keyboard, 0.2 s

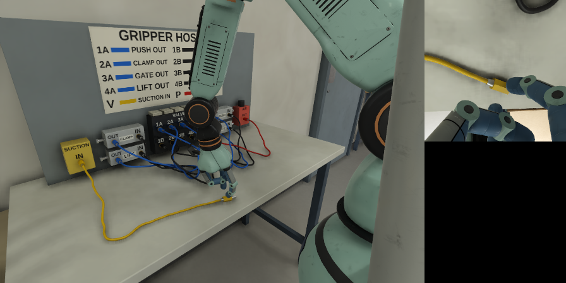R 25 374 546, 20 98 7, 93 -21 30, 33, tips 0 28 102, 20 11 146, -19 11 147. Base. Camera 413, 0 37 93, 100 1 0

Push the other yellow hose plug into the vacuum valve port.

> f18 s1
